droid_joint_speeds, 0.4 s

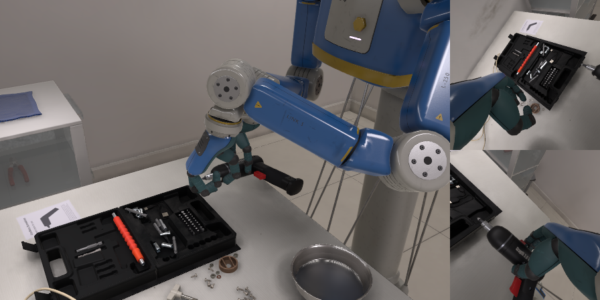R joints -3 2 -37 115 -18 -115 110, 357 -58 73, -2 35 -94, 17 -92 -35, 38, tips 15 19 124, 21 72 125, 4 73 125. L joints 26 26 -24 106 33 -104 31, 492 140 167, -44 3 -90, -89 13 44, 5, tips 18 -32 106, 18 -62 108, 6 -43 74. Torso joints 697. Base. Camera 758 751 620, -35 -80 -48, -91 40 0

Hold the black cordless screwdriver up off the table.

[0.12, 0.15, -0.16, 0.08, -0.27, 0.01, -0.47, 0.76, 0.000, 0.000, 0.000, 0.000, 0.000, 0.000, 0.000, 0.000, 0.000, -0.01, 0.00, 0.00, 0.00, 0.00, 0.00, 0.00, 0.94, 0.000, 0.000, 0.000, 0.000, 0.000, 0.000, 0.000, 0.000, 0.000, 0.002, 0.000, 0.000, 0.000]
